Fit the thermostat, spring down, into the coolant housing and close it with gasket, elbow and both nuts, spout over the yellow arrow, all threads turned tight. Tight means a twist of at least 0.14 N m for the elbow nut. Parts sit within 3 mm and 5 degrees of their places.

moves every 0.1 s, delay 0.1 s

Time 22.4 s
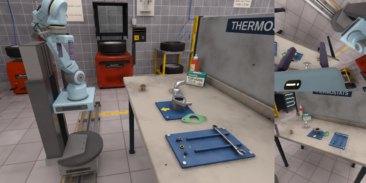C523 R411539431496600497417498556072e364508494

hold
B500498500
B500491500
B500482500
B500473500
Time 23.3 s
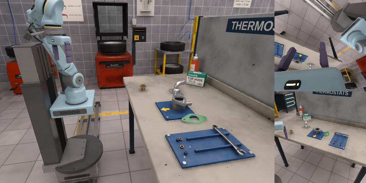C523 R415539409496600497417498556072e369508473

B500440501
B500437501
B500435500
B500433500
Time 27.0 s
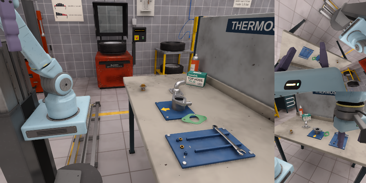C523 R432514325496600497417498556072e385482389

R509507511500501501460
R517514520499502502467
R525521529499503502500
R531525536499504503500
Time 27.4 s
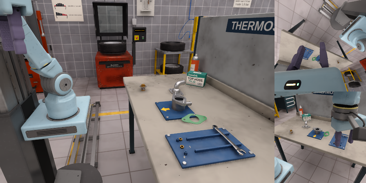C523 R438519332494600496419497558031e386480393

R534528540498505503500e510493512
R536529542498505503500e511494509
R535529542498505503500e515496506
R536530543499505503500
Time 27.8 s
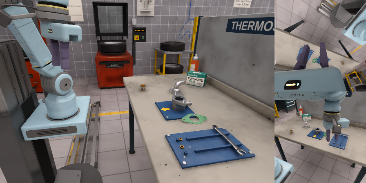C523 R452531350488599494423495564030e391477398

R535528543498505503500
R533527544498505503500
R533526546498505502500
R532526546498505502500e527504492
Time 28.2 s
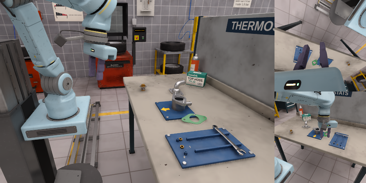C523 R468544370483598492428493569030e402477398

R531525547498505503500e531507489
R531524549498505503500e535508491
R529522550498505503500
R528522551498505502500
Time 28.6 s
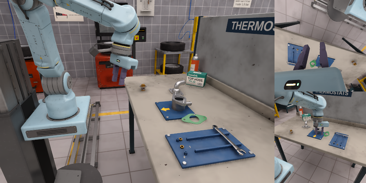C523 R480554388478597491433492574030e413479395

R528521553498505502500
R525519554498505503500e545514502
R524518557498505503500e548516505
R523516556497505503500e547516511
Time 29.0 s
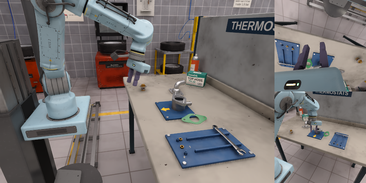C523 R493564414473596489440492580030e437486396

R521515557497505503500e546517517
R519513558498504502500e544518521
R517511559498504502500e542518525
R515510559497505502500e540518530
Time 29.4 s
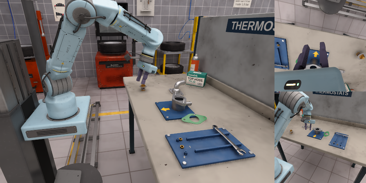C523 R501570440468594487446493584030e457494405

R514509561497505503500e537519535
R512507561498504503500e534520538
R511506562498504503500e531520541
R511506562498504502500e529522544
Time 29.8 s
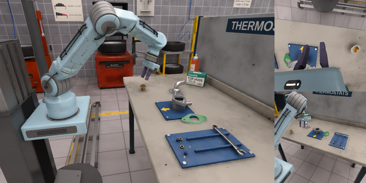C523 R507574467463592485452495588030e473503423

R511506562497504502500e525524548
R510506561497504503500e522526552
R510507561497504503500e518528553
R509509558498504502500
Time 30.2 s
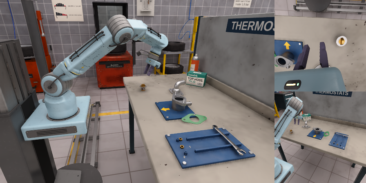C523 R511576491459590483457497590030e480511439

R508514555498504502500
R504523544498503502500
R500528529498502501500
R498523513
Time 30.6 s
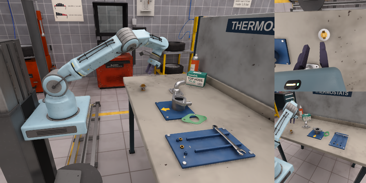C523 R514584516455587482463500593030e486527464

R497515503
R499508499
R500503499
hold
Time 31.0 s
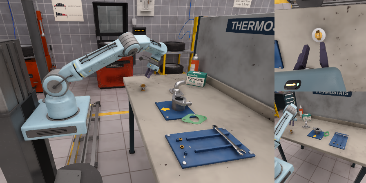C523 R513590518455587482463500593030e487529465

R500500499
hold
hold
hold
R498504500500501500500
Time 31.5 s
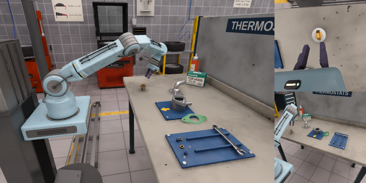C523 R513590517455587482463500593030e487529464

R497510499500502500500e504505492
R495517497500503500500
R493523497500504500500
R492523497500503500500
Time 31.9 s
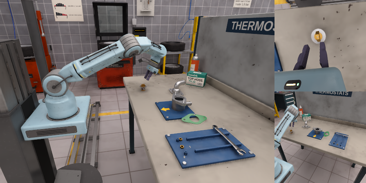C523 R512596517454587484467500594030e489531461

R492520496500502500500
R494514495
R496509496
R498505499
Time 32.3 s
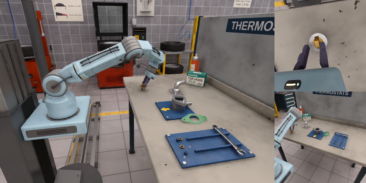C523 R509604515454587485469500595030e490533458

hold
hold
hold
R500499500500500500470
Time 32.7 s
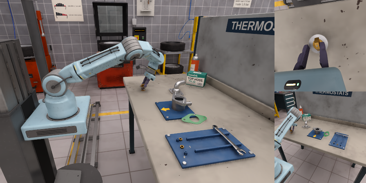C523 R508605515454587485469500595030e490533458

hold
hold
hold
hold
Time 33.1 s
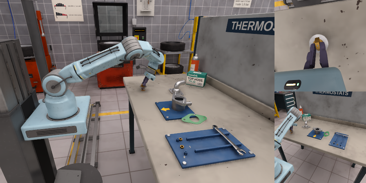C523 R508604515454587485469500595011e490533458

hold
hold
hold
R500494499
R502487497501498499500
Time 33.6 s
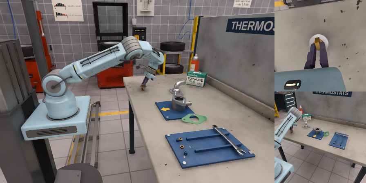C523 R508603515454587485469500595011e490532458

R507482488502493498500
R514480477503487497500e496485487
R522481465503481496500e496485481
R526484458503476496500
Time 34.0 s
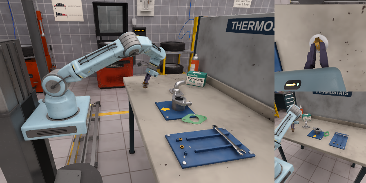C523 R514595505461590480452498588011e488526452

R529486456503474496500
R530485454502473496500
R530485453501472496500
R529484453500472497500e493486478
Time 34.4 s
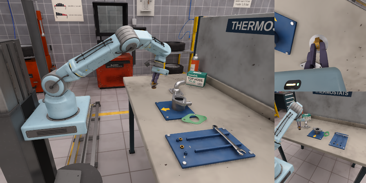C523 R527589485476593471421499561011e485519444

R529485454499472498500
R529486454498472498500
R529485454497472499500
R529485454496473500500
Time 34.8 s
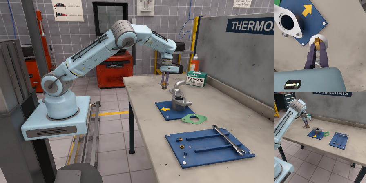C523 R540582465493592462403502523011e482514436

R530488455495474500500e496496483
R527493459494475501500e498500483
R522504467494480501500
R516513475495485501500
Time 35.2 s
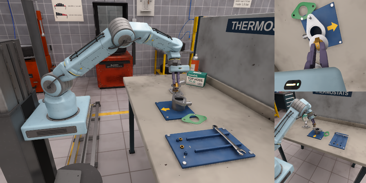C523 R552580447507588454401501487011e482513429

R508516487498492500500
R503513495499497500500
R500508500
R500505501500500500500
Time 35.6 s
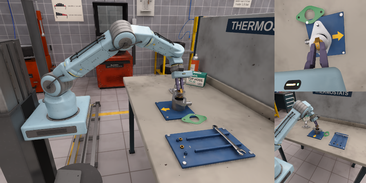C523 R554585443510587452402500480011e483515427

hold
hold
hold
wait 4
R499502498500502500500
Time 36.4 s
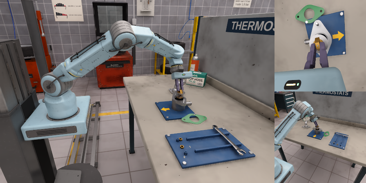C523 R554586443510587452402500480011e483516427

R498504496500503500500
R498508497
R499512499
R500512500
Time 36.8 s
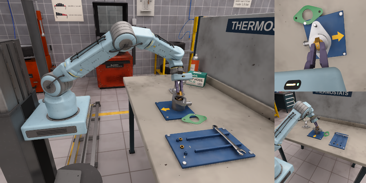C523 R553589442508587452402500482011e484517426

R500511500
R500507500
R500506500
R500506500
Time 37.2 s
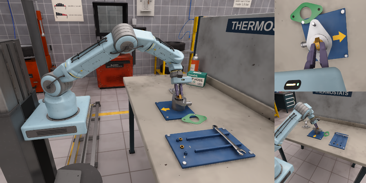C523 R553593442508587452402500482011e485518426

R500506500e503505497
hold
R500501500
hold
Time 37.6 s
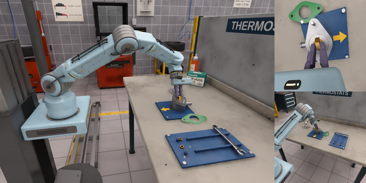C523 R553594442508587452402500482011e486520426

hold
R500501500500500500515
hold
hold
hold
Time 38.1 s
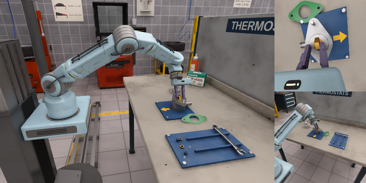C523 R553595442508587452402500482026e486520426

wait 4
R500500499
hold
hold
hold
R499494501
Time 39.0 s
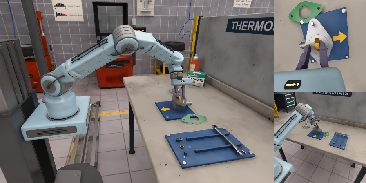C523 R553595442508587452402500482026e486520425

R498488502500501500500
R499486502501503499500
R501487500502507497500
R502490496504516492500
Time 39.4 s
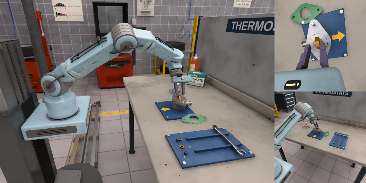C523 R553590443508588452401501486026e484517426

R503494494506525488500
R504497493507531485500e500503488
R505498493508534485500
R505499493509537485500
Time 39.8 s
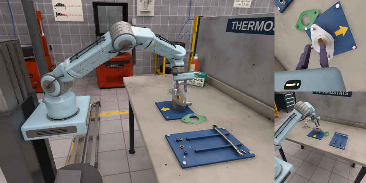C523 R554587440507590458405519525026e484517422

R505500493508537486500
R504500493508537487500
R504500492508538487500e500505488
R505500493508537488500e501506488
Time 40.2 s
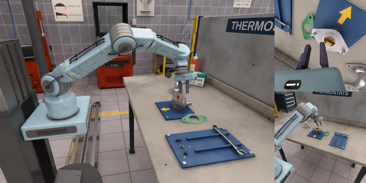C523 R556587437505594466440530574026e484519418

R505501493507538489500e501505490
R504500493507538490500e502505492
R504500493507538491500
R505500492507538492500
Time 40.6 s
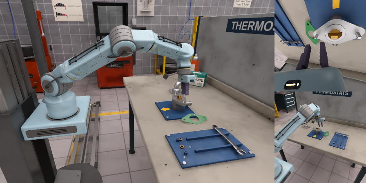C523 R559587434504597474496526597026e484521414

R505500493507538493500
R505500493507539493500e501506492
R505500492507540494500e501506491
R504500492507539495500e501505493
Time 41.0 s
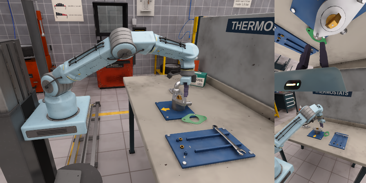C523 R561587431503599483553513584026e484523411

R504501493506539496500e501506494
R504501494506539497500
R505501493506540498500
R505501492506540499500
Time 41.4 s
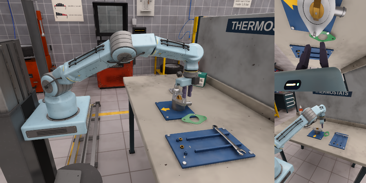C523 R563587428501600492592503539026e485525409

R505502493506539499500
R504502493506539500500e502508493
R504503493506539501500e503510493
R505504493505540502500e503509496
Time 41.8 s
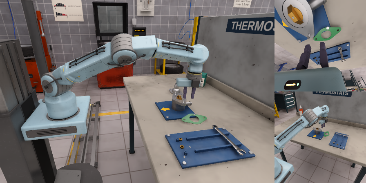C523 R565588424499600501598501481026e486529407

R505504493505540503500e503509498
R504506494505539504500e503510497
R504508493505540505500
R504511494505539505500
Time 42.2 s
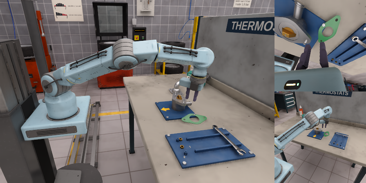C523 R567590422497600510569509428026e488533406

R504514494504537506500
R504519496503530505500
R503524499503522504500
R501522499501512502500
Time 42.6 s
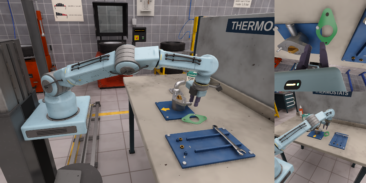C523 R568598420496598517524517405026e490539405

R500515500
R500507501500500500500
R500504500
R500502500
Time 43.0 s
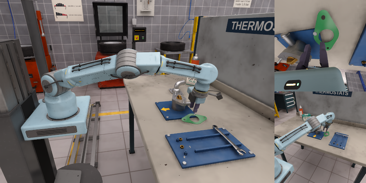C523 R569603419496598518517518403026e490541404

hold
hold
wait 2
R500504501e499504496
R499509503
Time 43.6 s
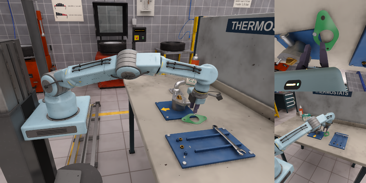C523 R568604420496598518518518403026e490542404

R499515503500501500500
R499516504
R499513504
R499508503
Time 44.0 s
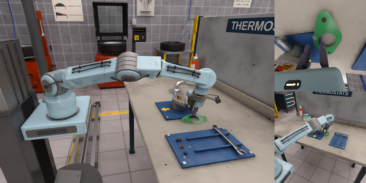C523 R568610421496598518517518403026e491544403

R500503502
hold
hold
R500501500500500500485
hold
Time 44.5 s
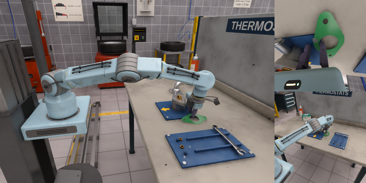C523 R568611422496598518517518403026e491544403

hold
hold
hold
hold
R500501500500500500495
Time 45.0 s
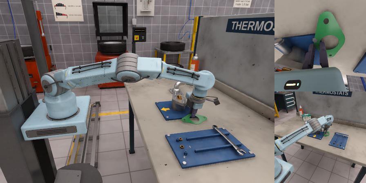C523 R568611422496598518517518403015e491544403

R500501500500500500504
hold
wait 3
R500495500
R500488501
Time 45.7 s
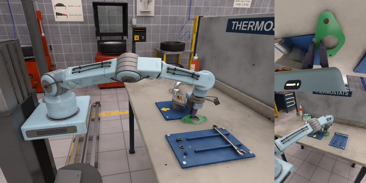C523 R568611422496598518517518403015e491544403

R500475501500499500500
R499465501500496499500
R494459506499487497500
R490461510498477496500e490475501
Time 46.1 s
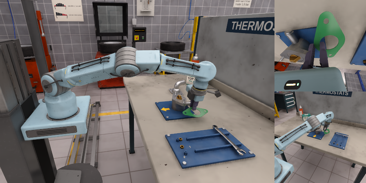C523 R567597423497599517526517405015e488535405

R487470514497469495500
R486481515497465495500
R485490515497464495500
R485495515497464495500
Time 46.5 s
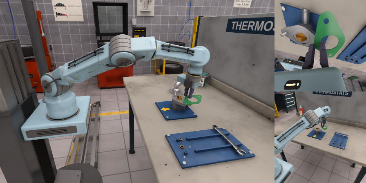C523 R562588428497599512565511425015e485528404

R485498516497463496500e492488498
R485499517496463496500e494491498
R486500515496464497500e494491499
R486499515497465498500e495491501
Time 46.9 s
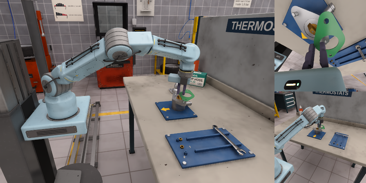C523 R555587435499600505596502472015e481522404

R487501514497469499500e496493501
R489505511497475499500e498497501
R494507506498484499500
R497507503499493500500
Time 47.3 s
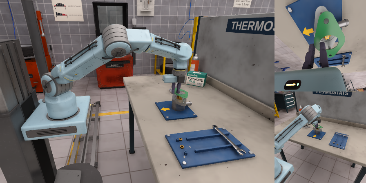C523 R550588441500600500599500517015e479519404

R499505501500498500500
R500503501500499500500
R500501500
hold
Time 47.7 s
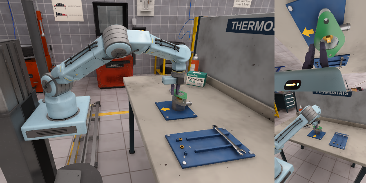C523 R549590441500600500598500519015e480519404

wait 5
R500502501
R500503501
R500504501
R500504500
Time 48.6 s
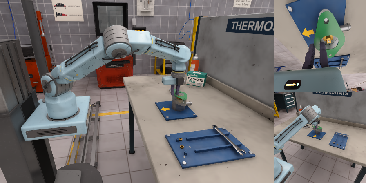C523 R549591441500600500598500519015e480520404

R500505500
R500506500
R500507500
R500508500
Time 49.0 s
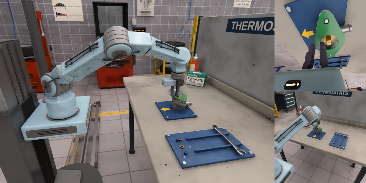C523 R549593441500600500598500519015e481521404

R500507500
R500506500
R500504500
hold
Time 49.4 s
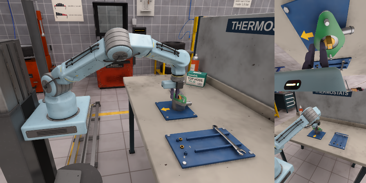C523 R549596441500600500598500519015e481522403

hold
R500500500500500500510
R500500500500500500509
hold
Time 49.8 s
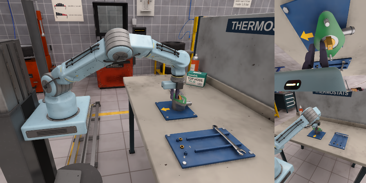C523 R549596441500600500598500519016e481522403

hold
hold
hold
R501493500
R502486501
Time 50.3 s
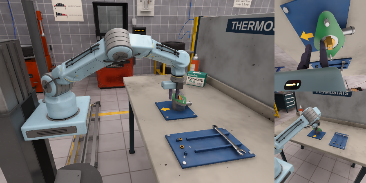C523 R549596441500600500598500519024e481522403

R503480506500503499500
R505480513502508498530e499494506
R509487526504516495500e503498509
R514496538506523493500e506502514
